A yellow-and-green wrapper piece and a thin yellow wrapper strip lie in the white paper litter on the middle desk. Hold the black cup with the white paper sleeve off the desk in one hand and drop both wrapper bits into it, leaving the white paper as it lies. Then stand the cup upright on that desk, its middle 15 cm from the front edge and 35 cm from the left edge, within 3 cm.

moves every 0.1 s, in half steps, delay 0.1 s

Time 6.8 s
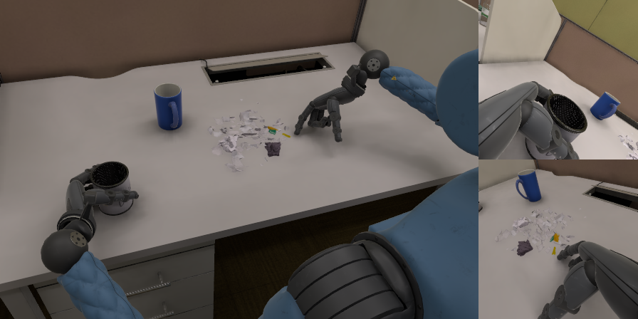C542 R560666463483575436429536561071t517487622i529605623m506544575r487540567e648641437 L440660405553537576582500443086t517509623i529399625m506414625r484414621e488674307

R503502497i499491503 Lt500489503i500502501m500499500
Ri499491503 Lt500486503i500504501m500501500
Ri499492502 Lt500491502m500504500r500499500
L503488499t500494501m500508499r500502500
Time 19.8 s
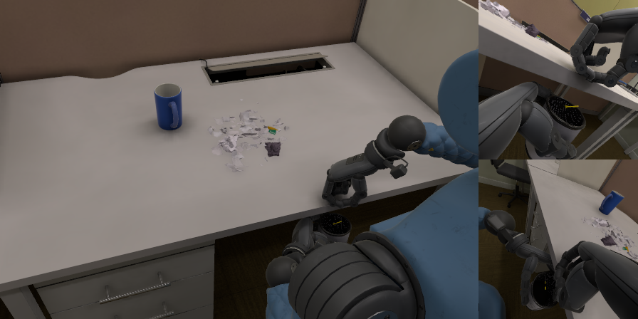C542 R566674407505597477407513534000t516541607i524549608m506545563r486543557e656652431 L566697407588538529532500405069t517499624i527411626m506416625r484416621e528686292

Rt501492501i501510501m500500508r500498509
Ri501511502m500500509r500498507
Ri501510502r500499505
Rt500498500i501509502
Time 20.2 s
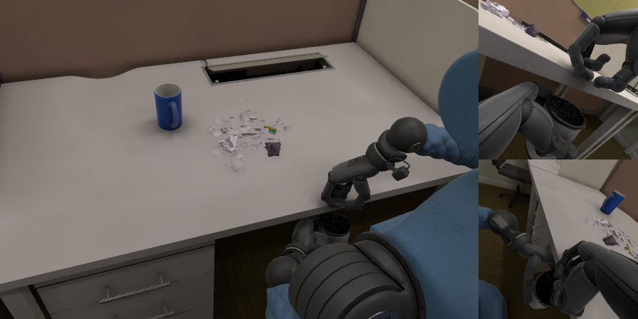C542 R566674406505597477407513534000t517534608i525556607m506544573r487540565e657652430 L567697407588538529532500405069t517499624i527411626m506416625r484416621e528686292

Ri501508502
Ri500507503
hold
R500500500t500498500i500507502
R500488500
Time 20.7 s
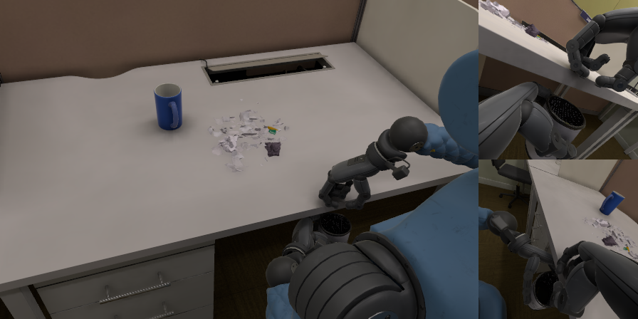C542 R566674406505597477407513534004t517533608i525561608m506544575r487540567e657652431 L567697407588538529532500405069t517499624i527411626m506416625r484416621e528686292

R501476498
R501466498i500499500
R501464498i499495499
R501476498
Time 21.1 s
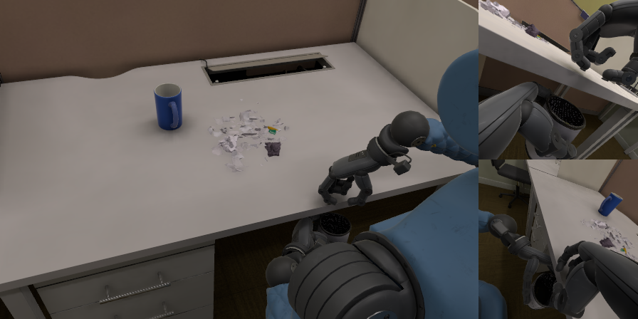C542 R566670407505597477407513534008t517531608i526567610m506544575r487540567e655650432 L566697407588538529532500405069t517499624i527411626m506416625r484416621e528686292

hold
hold
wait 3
R499498497
hold
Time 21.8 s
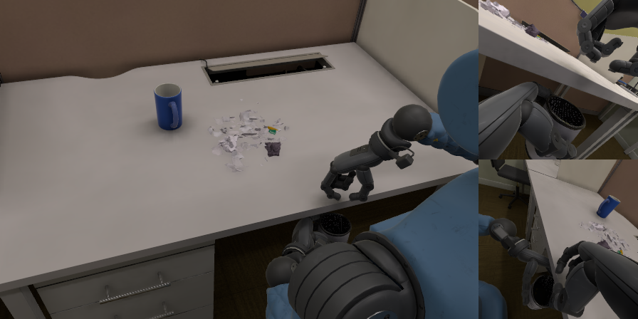C542 R566667407506597477407514534006t517531608i525563609m506544575r487540567e654648433 L566697407588538529532500405069t517499624i527411626m506416625r484416621e528686292

hold
hold
R496492509500504500500
R490484522502508501500
R482474536504514500500
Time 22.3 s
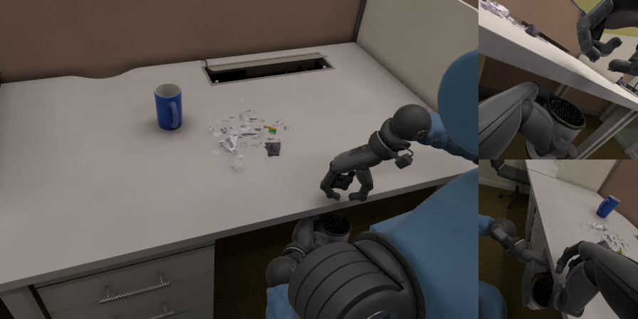C542 R566666407505597477407514535006t517531608i525563609m506544575r487540567e654648433 L566697407588538529532500405069t517499624i527411626m506416625r484416621e528686292

R477468546505520498500
R473466560505524498500
R468466569507528499500e466478511
R468472571508532497500
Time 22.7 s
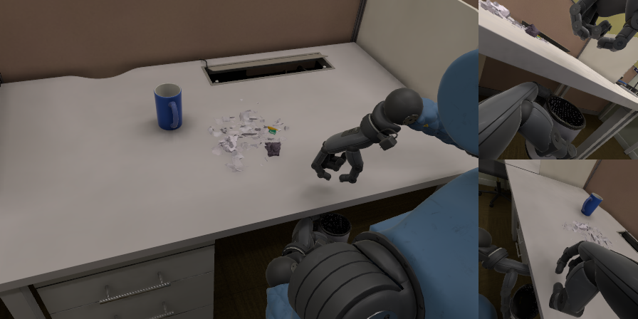C542 R561661418503598479414513548006t517531608i525563609m506544575r487540567e649643436 L566697407588538529532500405069t517499624i527411626m506416625r484416621e528686292

R467482568508532497500
R470490565507530499500
R471498564507530499500
R472504562509530500500
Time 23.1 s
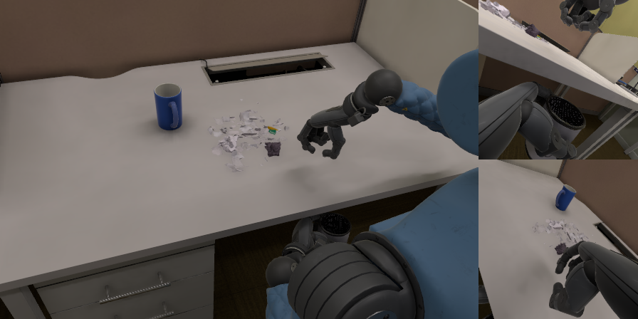C542 R553657434501599484428512568006t517531608i525563609m506544575r487540567e641638438 L566697407588538529532500405069t517499624i527411626m506416625r484416621e528686292

R473508560510530498500e467496496
R471508559508532497500
R471508559507532499500
R473508560509530500500e466474502
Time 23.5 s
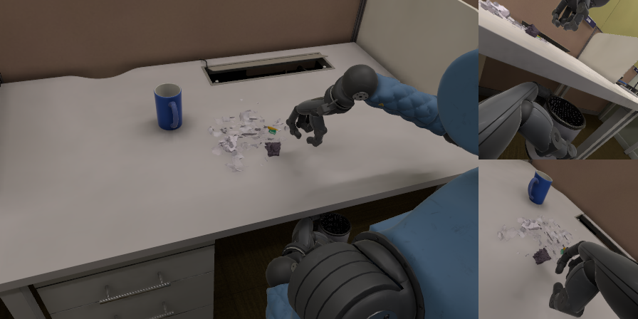C542 R546659448500599489446509584006t517531608i525563609m506544575r487540567e634636437 L566697407588538529532500405069t517499624i527411626m506416625r484416621e528686292

R473510560510530498500e466458507
R471508559507530499500e461450504
R472508557507530499500e457452498
R476506553507528499500e455466493
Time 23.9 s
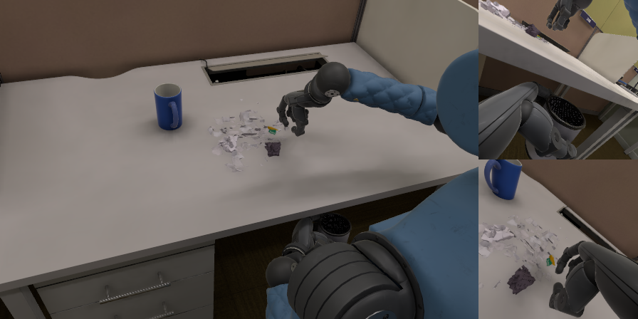C542 R540661462499600495468505594006t517531608i525563609m506544575r487540567e626628438 L566697407588538529532500405069t517499624i527411626m506416625r484416621e528686292

R479506545507524499500e457476489
R485504533504516500500e466480489
R491500520504512500500e476484491
R496498509
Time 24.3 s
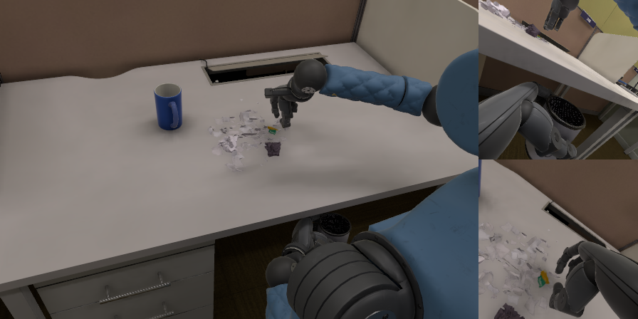C542 R535663473500600499485501599006t517531608i525563609m506544575r487540567e617621436 L566697407588538529532500405069t517499624i527411626m506416625r484416621e528686292

hold
hold
hold
hold
R495512496
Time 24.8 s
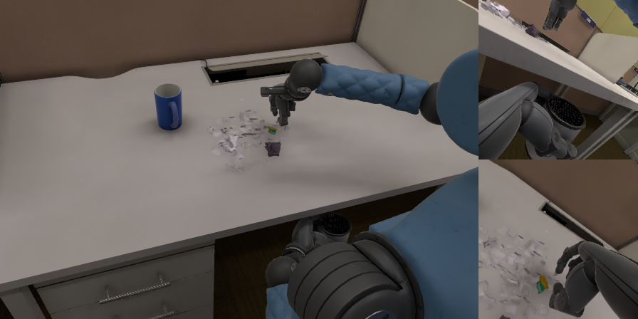C542 R534663474500600500488500599006t517531608i525563609m506544575r487540567e615620436 L566697407588538529532500405069t517499624i527411626m506416625r484416621e528686292

R490526493
R490534493
R494534495499500502500
R499530497
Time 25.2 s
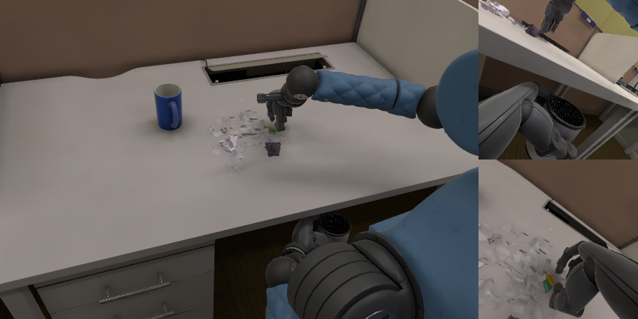C542 R532669474500600500488500599006t517531608i525563609m506544575r487540567e614622434 L566697407588538529532500405069t517499624i527411626m506416625r484416621e528686292

R502522496
R503510497t500498500i500499500
R503502499t501500499i500497499m500500499r500500499
Rt501501499i500497499m500500497r500500497
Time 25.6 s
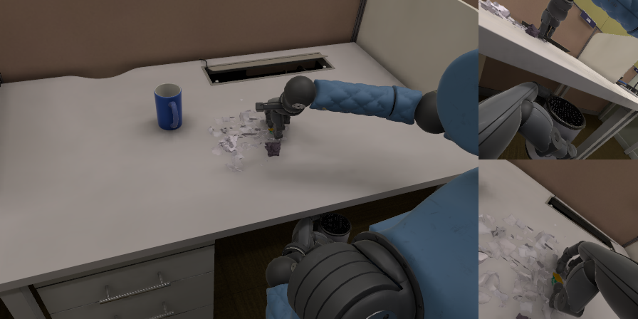C542 R532673473499600500488500599006t517531607i525562609m506544575r487540567e613625434 L566697407588538529532500405069t517499624i527411626m506416625r484416621e528686292

Rt501502499i500497499
Rt500502500i500498500m500500497r500500497
Rt500502500m500500497r500500497
Ri500499500m500500497r500500497
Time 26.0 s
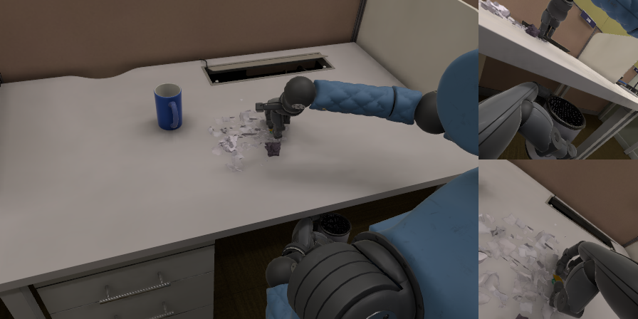C542 R532674474499600500488500599002t518533606i525558607m506544571r487540563e613625434 L566697407588538529532500405069t517499624i527411626m506416625r484416621e528686292

R503490497t500502500i500498500m500500497r500500497
R505478498m500500497r500500497
R509464500t500502500i500498500m500500497r500501498
R513458500t500502500m500500497
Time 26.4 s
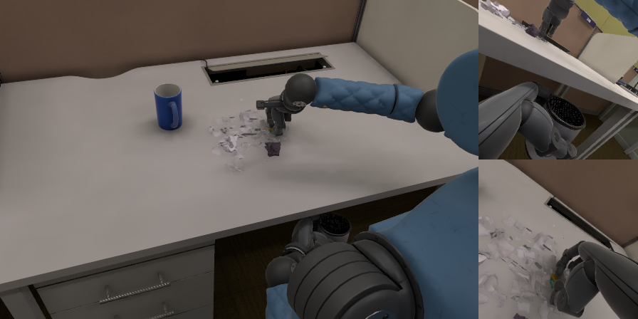C542 R532671474499600500488500599000t518534606i525556607m506544567r487541559e614624434 L566697407588538529532500405069t517499624i527411626m506416625r484416621e528686292

R513460500t500502500i500498500r500501499
R513464500t499503502i500498502m500500509r500499508
R509478500t499503502i500497502
Rt500503501i500497501
